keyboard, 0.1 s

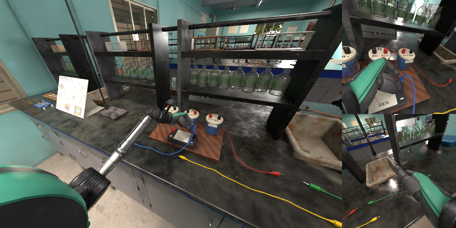R 616 253 -13, -25 70 67, 94 0 35, 0, tips 64 96 80, 23 80 105, 4 84 111, -14 78 105, -31 69 91. L 99 376 452, 68 65 -33, -44 1 -90, 2, tips 15 -35 124, 16 -57 126, 7 -45 64, -10 -43 58, -21 -42 52. Base. Head 25 28. Camera 485, -2 53 85, 100 3 0

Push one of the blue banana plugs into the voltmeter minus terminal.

L> f1 x2 thumb 1 -4 -2 index 1 5 -3
